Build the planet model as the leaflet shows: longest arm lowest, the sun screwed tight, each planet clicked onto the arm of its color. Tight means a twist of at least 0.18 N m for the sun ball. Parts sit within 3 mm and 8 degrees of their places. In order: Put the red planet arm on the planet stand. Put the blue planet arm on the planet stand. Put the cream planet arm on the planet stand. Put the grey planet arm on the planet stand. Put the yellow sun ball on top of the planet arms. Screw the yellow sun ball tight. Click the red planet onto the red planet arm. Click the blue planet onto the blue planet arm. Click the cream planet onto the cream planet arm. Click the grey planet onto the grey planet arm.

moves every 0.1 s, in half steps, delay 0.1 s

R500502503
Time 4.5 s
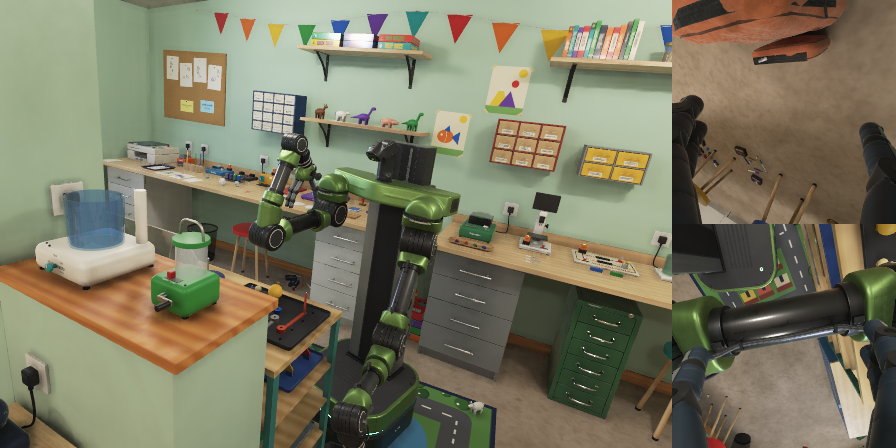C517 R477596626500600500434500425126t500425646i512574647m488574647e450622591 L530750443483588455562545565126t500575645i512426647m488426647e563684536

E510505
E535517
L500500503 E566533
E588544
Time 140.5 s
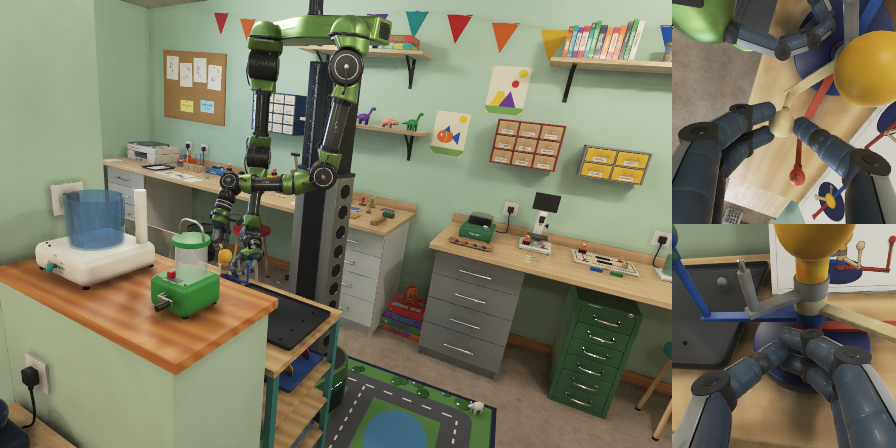C517 R423665594470537412405500532000t500495644i512504646m488503645e421567685 L404641603494599514480512403013t500516645i512485647m488485647e494566615

hold
hold
L501502502
hold
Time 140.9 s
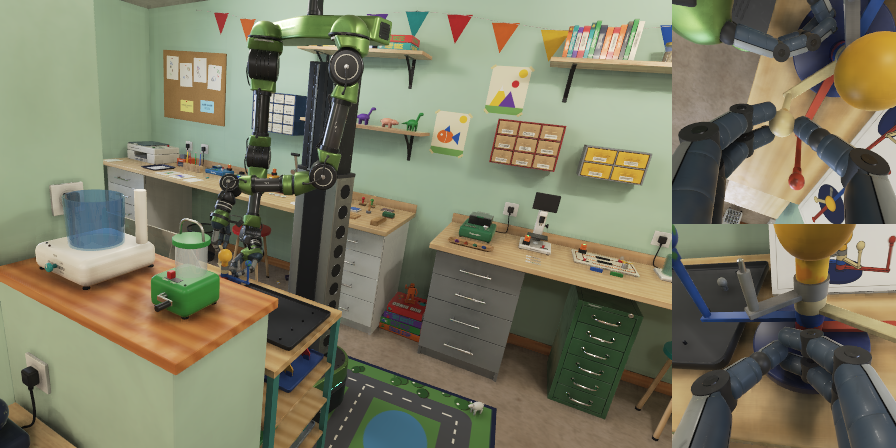C517 R423665594470537412405500532000t500495644i512504646m488503645e421567685 L404642602494599513480512403014t500516646i512485647m488485647e494566615

hold
Lt500488495i500510496m500511496
Lt500480490i500516493m500517493
L500506500t500474487i500521491m500521491
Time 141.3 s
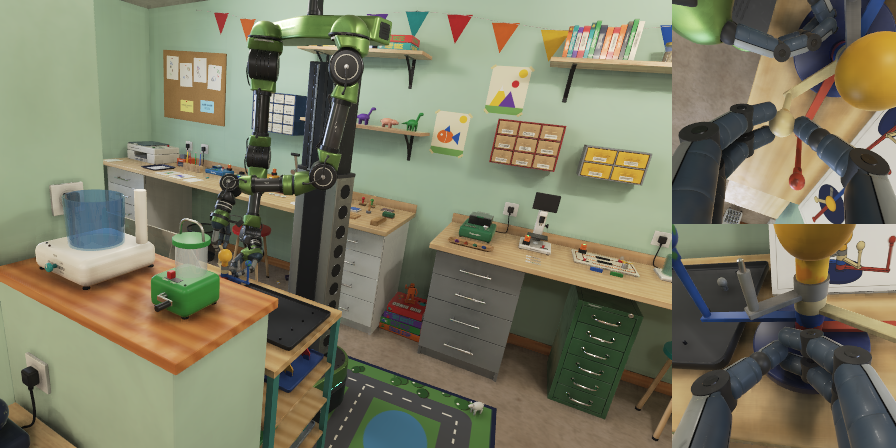C517 R423665594470537412405500532000t500495644i512504646m488503645e421567685 L404642603494599513480512403013t500515646i512485646m488486647e494566615

L500510500m500521490
L500516500t500477489i500521491m500522490
L503518501
L503522501
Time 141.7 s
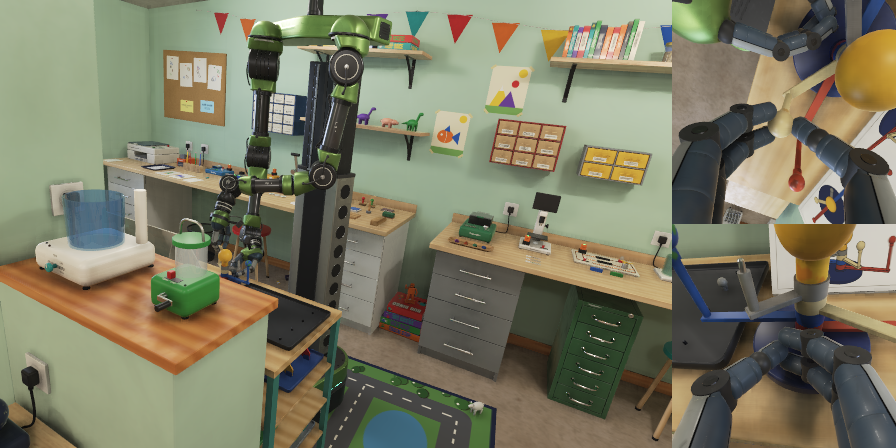C517 R423665594470537412405500532000t500495644i512504646m488503645e421567685 L403643603494599513480512403011t500514645i512485646m488486647e494566615

L503524501
hold
Lt500477488i500520492m500521491
L503516501
L503508501
L503504501
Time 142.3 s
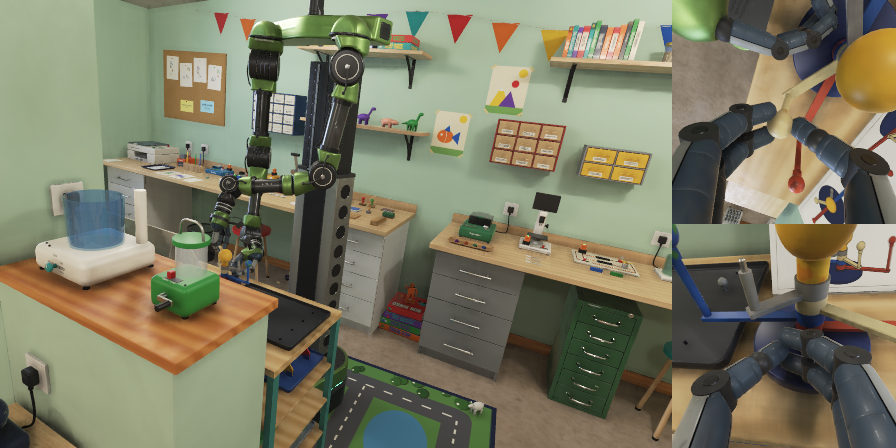C517 R423665594470537412405500532000t500495644i512504646m488503645e421567685 L403643603494599514480512403011t500513644i512485646m488486647e493566615

L503500501
L503498501
L503496501
hold
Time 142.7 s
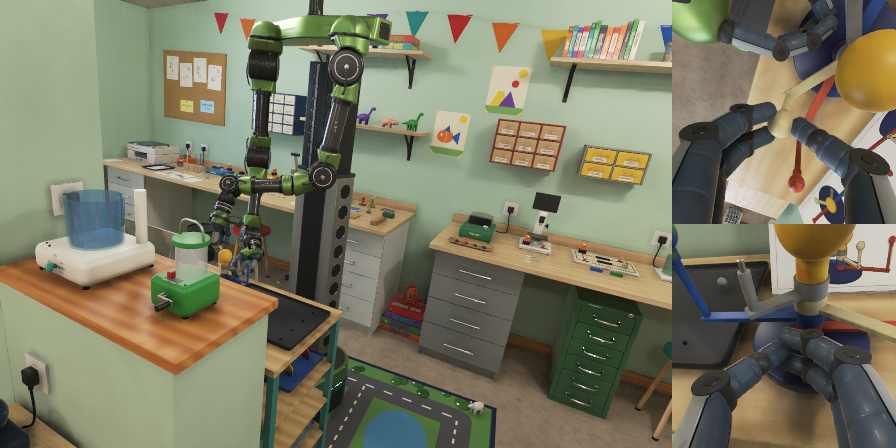C517 R423665594470537412405500532000t500495644i512504646m488503645e421567685 L403643603494599514480512403011t500514644i512485646m488486647e494566615

L503496501500500500500
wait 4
Lt500482492i500515494m500516494
Rt500501500 Lt500494497i500505498m500506498
Lt500501500i500499500m500499500
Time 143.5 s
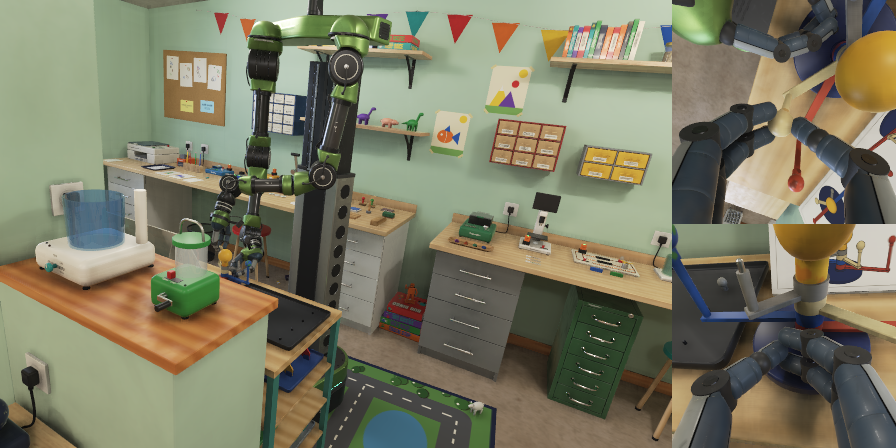C517 R423665594470537412405500532000t500495644i512504646m488502644e421567685 L404643603495599514480513403011t500514645i512485647m488486647e494566615

Lt500502500i500498500m500498500
Lt500502500i500497500m500497500
Lt500503500i500496500m500496500
Rm500503501 Lt500506500i500495500m500494499
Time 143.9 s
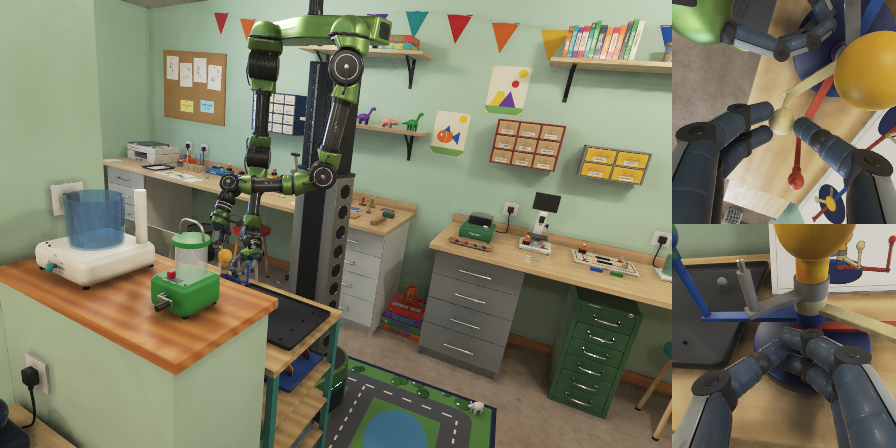C517 R423665594470537412405500532000t500494644i512504646m488502645e421567685 L404642603494599514480512403017t500517645i512483647m488483647e494566615

Lt500505500m500496499
Li500498500
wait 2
Rm500503502 Lt500500501
L500498500
L500480500
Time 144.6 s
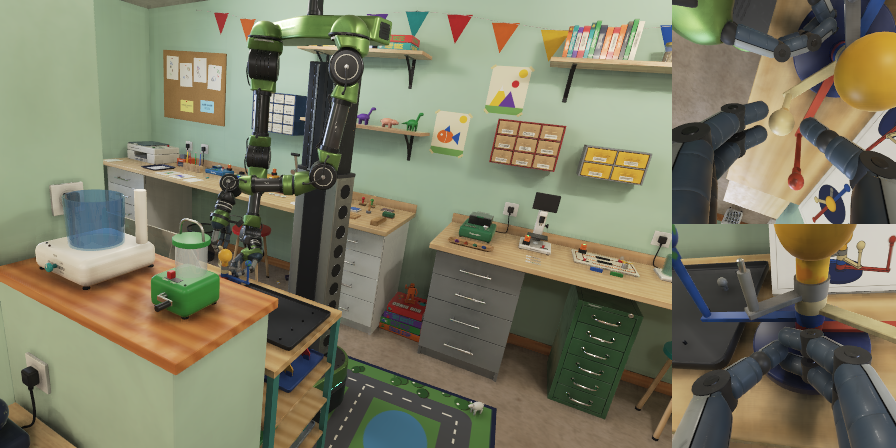C517 R423665594470537412405500532000t500495644i512504646m488503644e421567685 L404642603494599514480512403026t500522645i512479647m488479646e494566615

L503460496500498500500
L515434473500492500500
L531424444500482500500
L549446406497472499500
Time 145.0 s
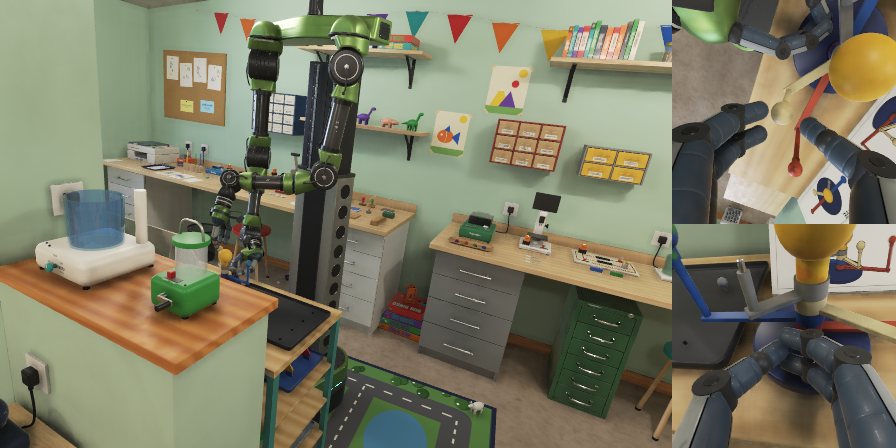C517 R423665594470537412405500532000t500495644i512504646m488503644e421567685 L404636601494599514482512402026t500522646i512479647m488479646e496566615

L563482378497462499500
L572512362496458497500
L575526355497454499500
L576530352496454497500
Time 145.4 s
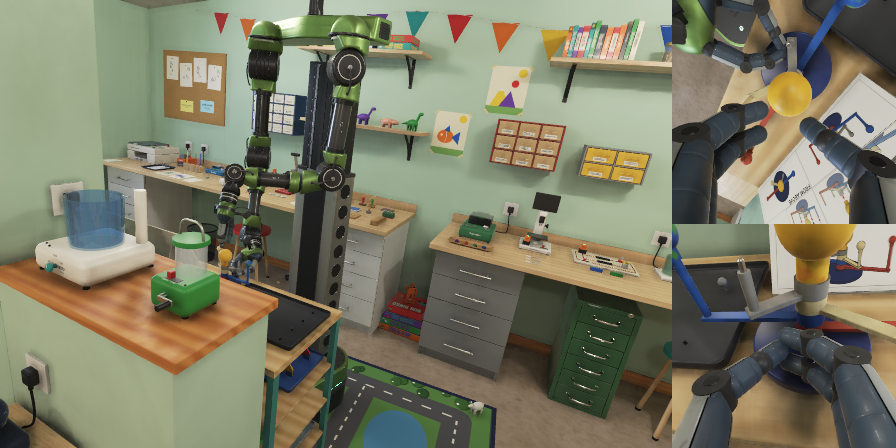C517 R423665594470537412405500532000t500495644i512504646m488503644e421567685 L412630586492599512497512401026t500522646i512479647m488479646e501567614

L575534355496454497500
L570546363496458497500
L563562375496462497500
L552586400495470498500
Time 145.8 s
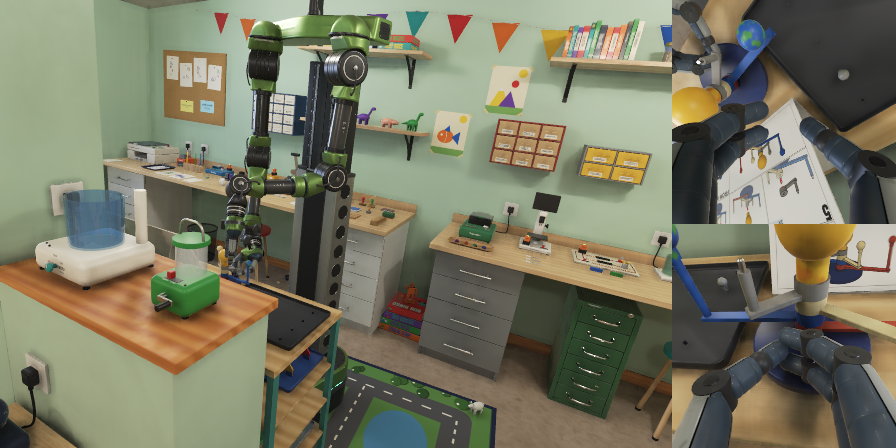C517 R423665594470537412405500532000t500495644i512504646m488503644e421567685 L426635559490599509526511404026t500522646i512479647m488479646e501567613

L537600427495476498500
L522598458497486499500
L510580481
L503552494
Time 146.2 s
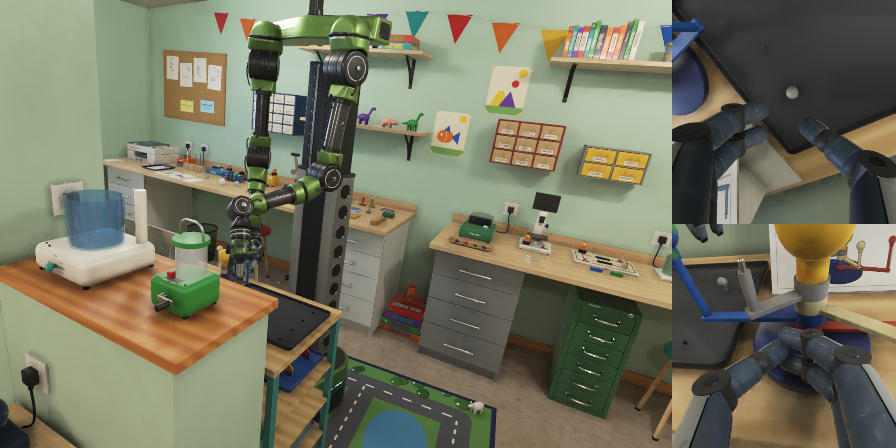C517 R423665594470537412405500532000t500495644i512504646m488503644e421567685 L433650545490599506541510409026t500522646i512479647m488479646e496566608

L502526499
hold
hold
L501502502
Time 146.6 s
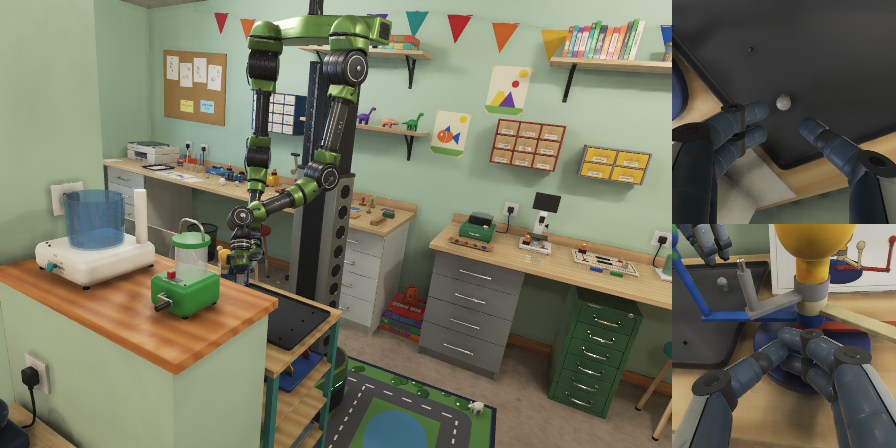C517 R423665594470537412405500532000t500495644i512504646m488503644e421567685 L433656544490599506541509409026t500522646i512479647m488479646e493566606

hold
L499508503t500498499i500502499m500501500
L500520504t500493498i500505499m500504499
L500532504t500498499i500502500m500501500
L502542503t500493498i500505499m500505499
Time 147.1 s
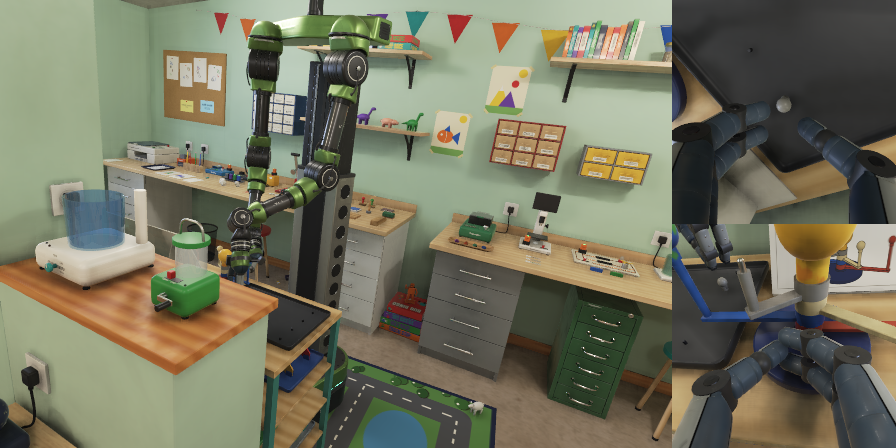C517 R423665594470537412405500532000t500495644i512504646m488503644e421567685 L433658544490599506541509409021t500519645i512481646m488480646e493566606

L501544502t500501501i500500501m500501501
L501542502t500498500i500502500m500502500
L501530502t500503502i500499501m500500501
L501518502t500502501
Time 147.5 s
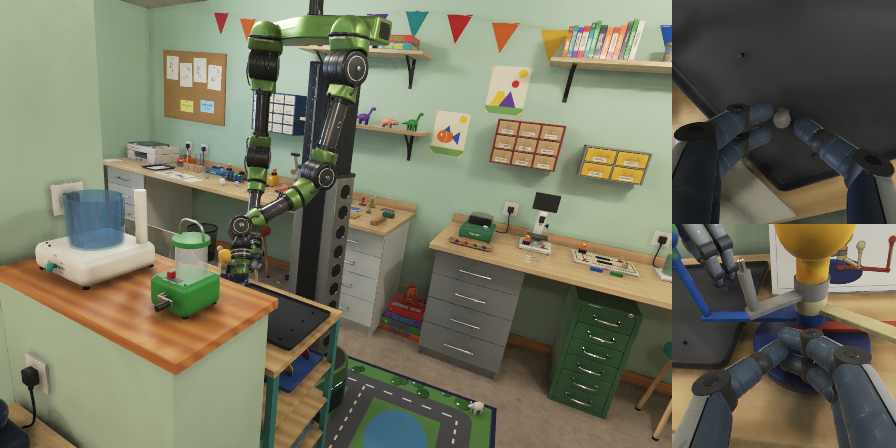C517 R423665594470537412405500532000t500495644i512504646m488503644e421567685 L434665544490599506541509409017t500517645i512483647m488482646e490565604

Li500499500
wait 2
Lt500495500i500505500m500505500
Lm500506500
Lt500494500i500505500
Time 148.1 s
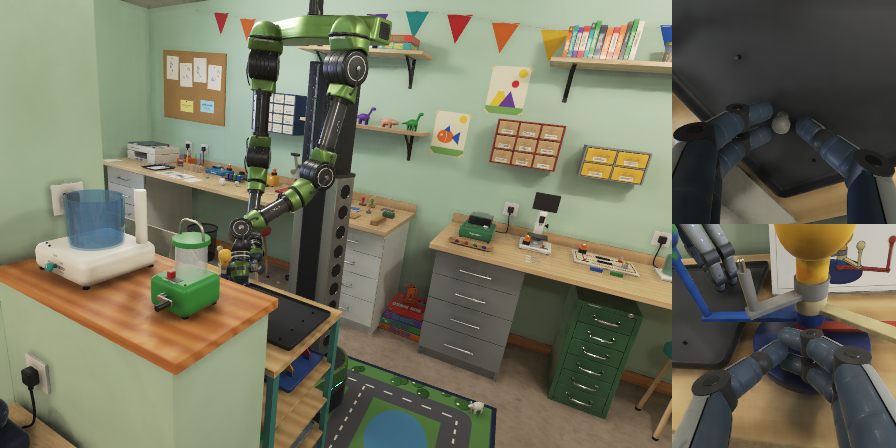C517 R423665594470537412405500532000t500495644i512504646m488503644e421567685 L434666545490599505541509409019t500518646i512482647m488483647e489565603

Lt500494500i500505500m500506500
Lt500494500i500505500m500506500
Lt500499500i500505500m500501500
Lt500497499i500502499m500503499
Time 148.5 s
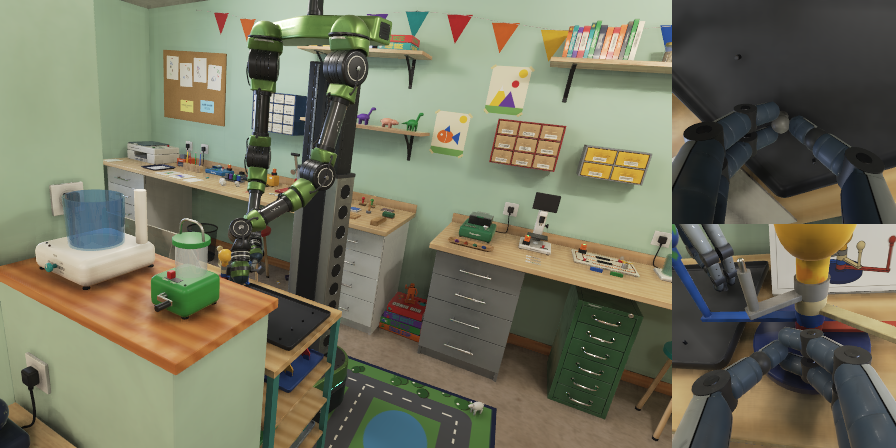C517 R423665594470537412405500532000t500495644i512504646m488503644e421567685 L434666544490599505541509409007t500512646i512488647m488488648e489565603

Lt500494497i500504498m500505497
L500500500i500503498
L500486500t500495498
L499464503i500502499m500504499
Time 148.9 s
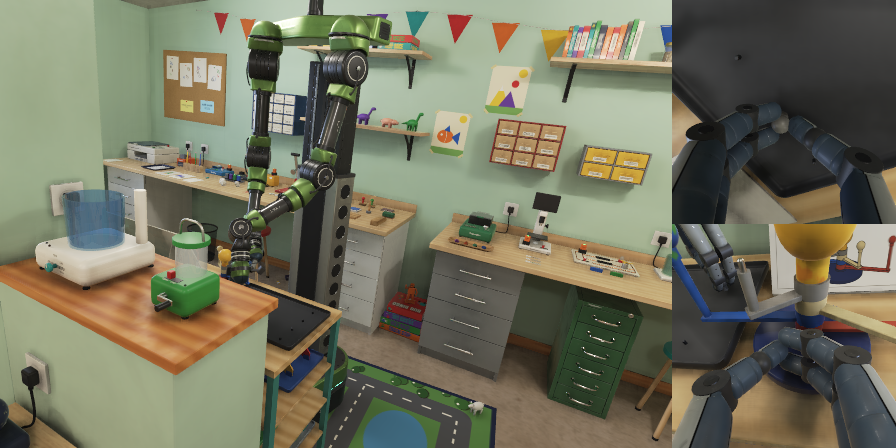C517 R423665594470537412405500532000t500495644i512504646m488503644e421567685 L434666545490599506541509409006t500512646i512489647m488489647e489565603

L499434510500502500500
L496408521500506500500
L490394544500512500500
L486392570500520500500t500495498i500504499m500505498
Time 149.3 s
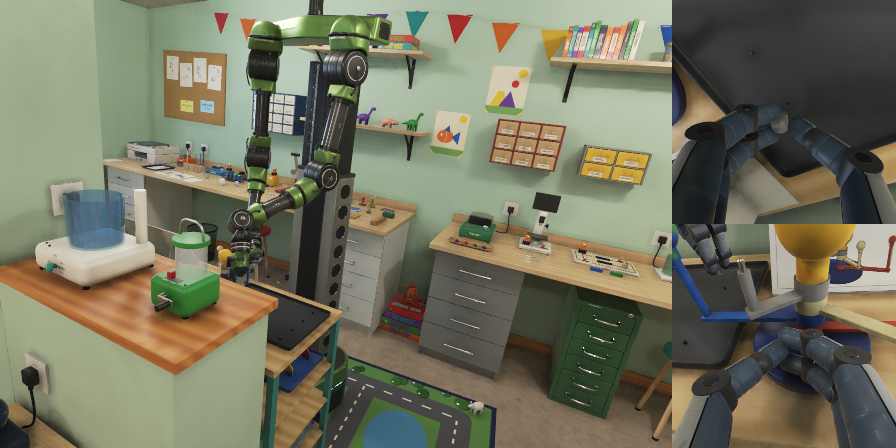C517 R423665594470537412405500532000t500495644i512504646m488503644e421567685 L433657546490599505540509409006t500512646i512489647m488489647e494566607

L482408599500528500500t500494498
L479426619500534500500
L476442633500538500500i500504498
L473452636502540499500m500505498
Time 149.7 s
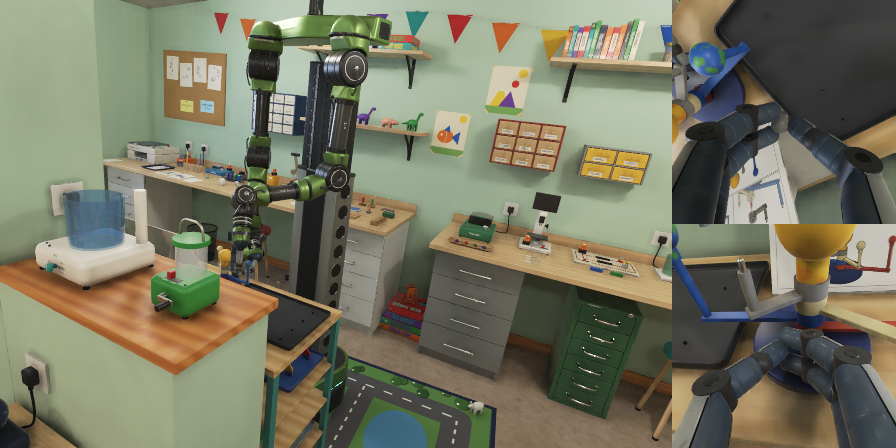C517 R423665594470537412405500532000t500495644i512504646m488503644e421567685 L431640560491599506528508404005t500511646i512489647m488489647e504567615

L474466629502538499500
L477482616503534501500
L485508579503522501500
L492528543503512501500
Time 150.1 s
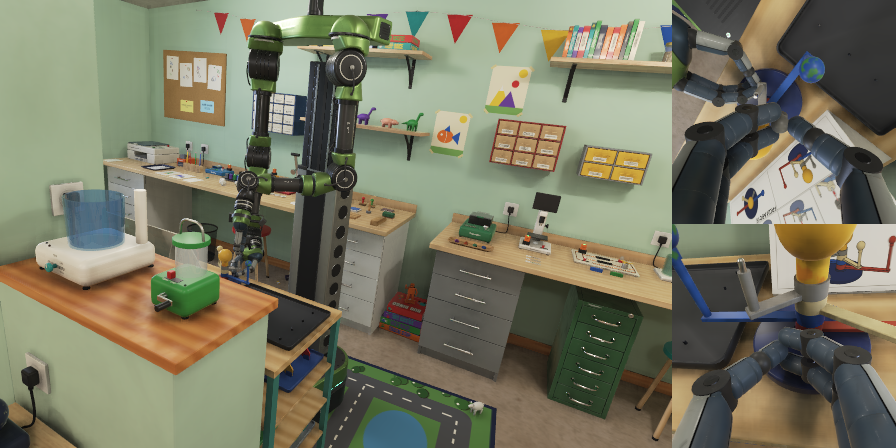C517 R423665594470537412405500532000t500495644i512504646m488503644e421567685 L426633581493599507507508401005t500511646i512489646m488489647e512566617

L497530515
hold
hold
hold
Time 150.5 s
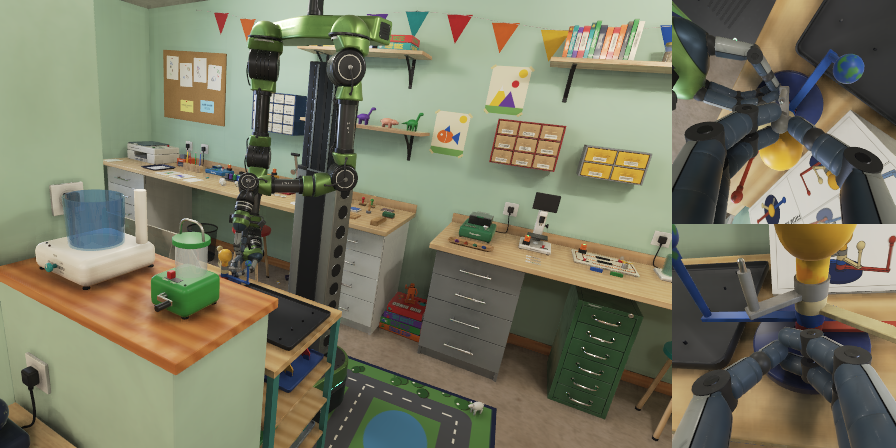C517 R423665594470537412405500532000t500495644i512504646m488503644e421567685 L425637586493599509501509400005t500511646i512489646m488489647e512566617

hold
L505516504498500501500
L508526507497500504500
L508532507
L505526504497500502500
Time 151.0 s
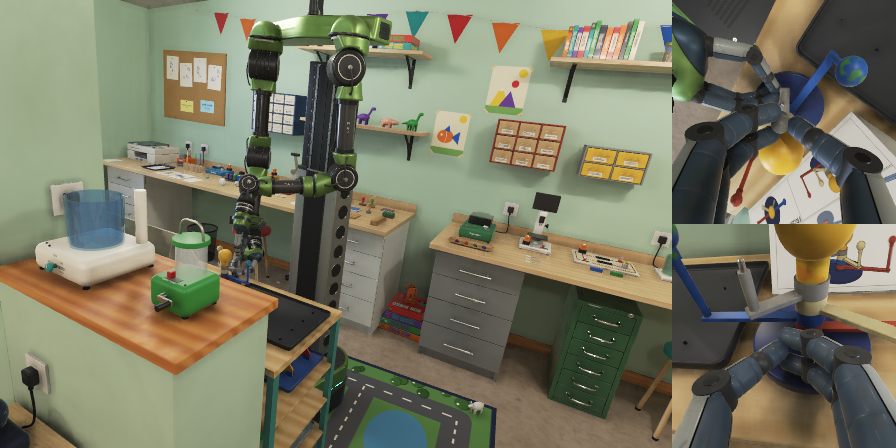C517 R423665594470537412405500532000t500495644i512504646m488503644e421567685 L426639587492599508501508400005t500511646i512489646m488489647e513566617

L501520502
L501518502
hold
hold
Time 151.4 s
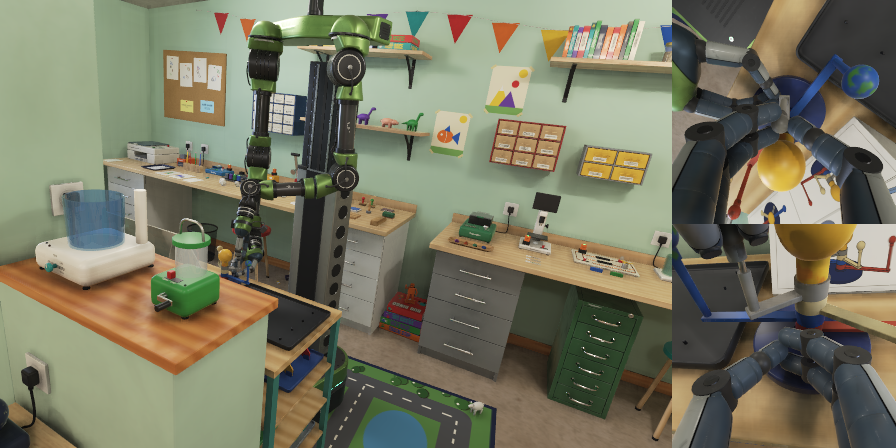C517 R423665594470537412405500532000t500495644i512504646m488503645e421567685 L426642587491599507501507400005t500511646i512489646m488489647e513566617

L500506500
hold
hold
hold
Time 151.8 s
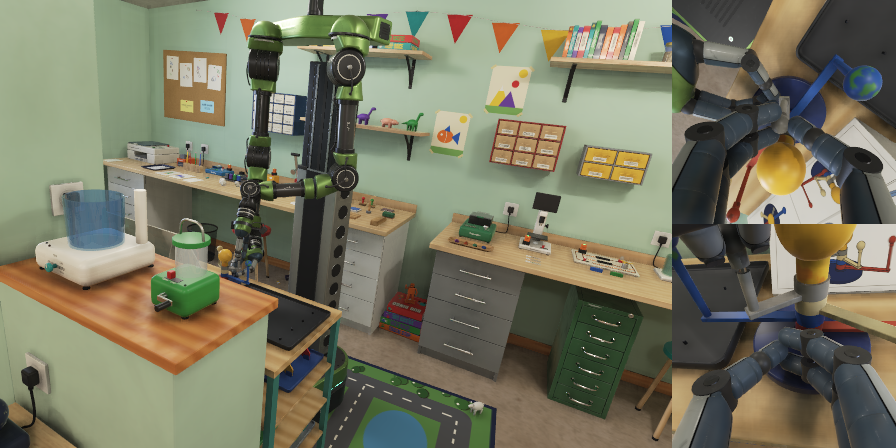C517 R423665594470537412405500532000t500495644i512504646m488503645e421567685 L426643587491599507501507400005t500511646i512489646m488489647e513566617

Lt500492497i500505499m500507498
Lt500484492i500511496m500512495
L501506502t500477487i500517492m500519491
L501512502t500476486i500518491m500520490
